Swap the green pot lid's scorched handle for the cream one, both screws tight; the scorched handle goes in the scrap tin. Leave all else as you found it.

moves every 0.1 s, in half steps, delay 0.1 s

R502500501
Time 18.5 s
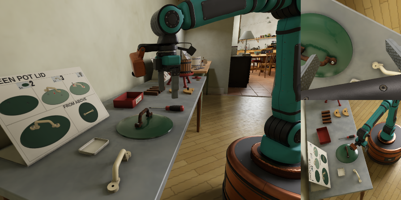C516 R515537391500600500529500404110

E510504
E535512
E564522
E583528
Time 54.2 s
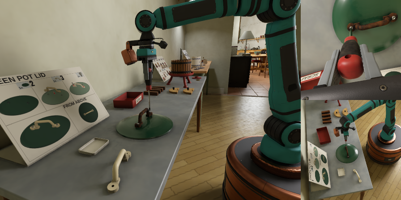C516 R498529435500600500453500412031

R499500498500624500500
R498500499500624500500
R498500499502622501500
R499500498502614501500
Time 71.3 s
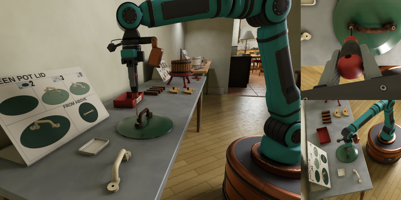C516 R485530405500600500525500597031

R504500503500622500500
R502500503498622501500
R503500503499622502500
R503498502499622502500
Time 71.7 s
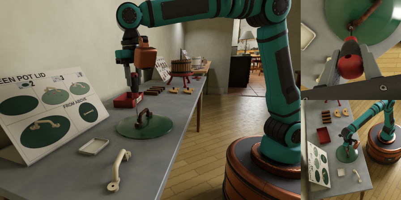C516 R485530405500600500587500549031

R506498502500622500500
R506500501500622500500
R504500500500622500500
R504500499501622502500
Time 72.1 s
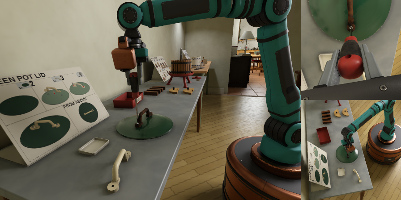C516 R485530406500600500592500462031

R504500498501622502500
R504500499500622500500
R504500498500622500500
R504500497500622500500
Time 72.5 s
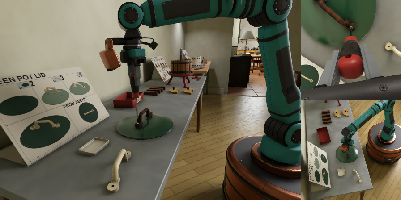C516 R486530405500600500545500411031

R503500497502622501500
R502500498502622500500
R502500498500622500500
R501500497500622500500
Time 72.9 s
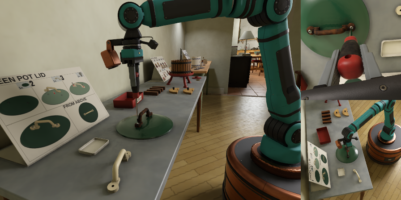C516 R486530405500600500458500409031

R501500497500622500500
R500500497500622500500
R498500499500622500500
R498502499500616500500
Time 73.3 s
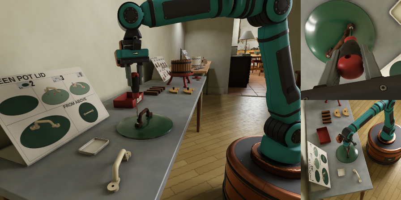C516 R486530404500600500405500468031

R500510500500578498500
R502518500500528500500
R504516500500464500500
R504508502500414500500
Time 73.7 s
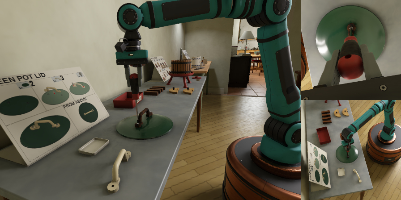C516 R485532404500600500400500508032

R504504502500386500500
R504504503500378500500
R504504501500376500500
R503504502500376500500
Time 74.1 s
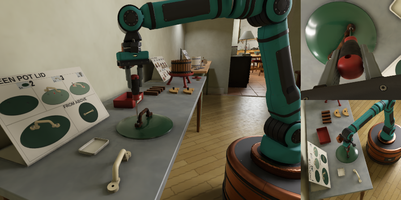C516 R486532405500600500419500441031

R503504503500376500500
R502504503500376500500
R502504504500376500500
R501504504500376500500
